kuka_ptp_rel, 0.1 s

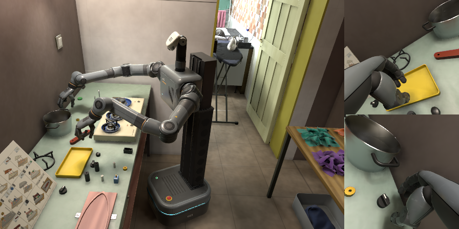R joints 48 65 -44 74 79 -51 -2, 710 -411 888, 3 1 -100, 96 26 3, 47, tips 17 15 124, 26 78 125, 6 78 125, -13 40 66. L joints 56 50 -46 102 52 -74 41, 663 127 969, -1 0 -100, -97 25 1, 22, tips 16 -28 123, 25 -66 125, 6 -66 124, -13 -40 66. Torso joints 598. Base. Camera 770 1312 1762, -40 -77 -50, -90 44 4

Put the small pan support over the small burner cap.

R: GRIP(46.6)
L: GRIP(22.0)
